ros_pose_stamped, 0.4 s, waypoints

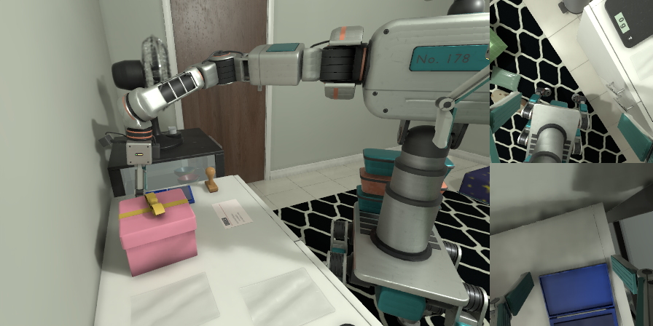R 449 -767 21, 9 -10 -99, -76 -65 0, 122. L 494 -29 264, 0 0 -100, 0 -100 0, 144. Camera 929 -241 386, -86 -35 -38, -37 93 -2
right_pose: {position: {x: 0.4490, y: -0.7671, z: 0.0209}, orientation: {x: 0.907, y: -0.415, z: 0.061, w: 0.027}}
right_gripper: {position: 0.1218}
left_pose: {position: {x: 0.4943, y: -0.0289, z: 0.2643}, orientation: {x: 1.000, y: 0.002, z: 0.000, w: 0.001}}
left_gripper: {position: 0.1440}

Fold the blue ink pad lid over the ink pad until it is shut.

right_pose: {position: {x: 0.4505, y: -0.7683, z: 0.0165}, orientation: {x: 0.907, y: -0.415, z: 0.063, w: 0.028}}
right_gripper: {position: 0.1147}
left_pose: {position: {x: 0.4945, y: -0.0287, z: 0.2640}, orientation: {x: 1.000, y: 0.002, z: 0.000, w: 0.001}}
